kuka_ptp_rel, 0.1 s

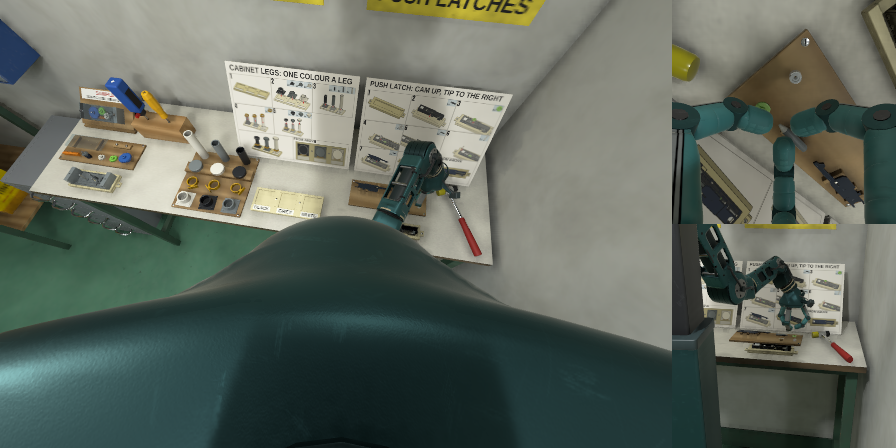R joints 26 26 77 -30 -77 -130, 495 -263 42, -1 1 -100, -23 97 1, 17, tips 0 -19 134, 13 8 134, -14 8 133. Torso joints 705. Camera 87 1 774, 37 1 -93, 3 -100 0

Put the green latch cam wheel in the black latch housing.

PTP_REL {A1 0.07, A2 1.10, A3 -3.04, A4 -0.52, A5 1.68, A6 1.57}
GRIP(18.5)
SET_thumb({thumb_x 0.0, thumb_y -2.6, thumb_z 2.3})
SET_index({index_x 6.3, index_y 3.4, index_z 4.6})
SET_middle({middle_x -6.7, middle_y 3.7, middle_z 3.5})
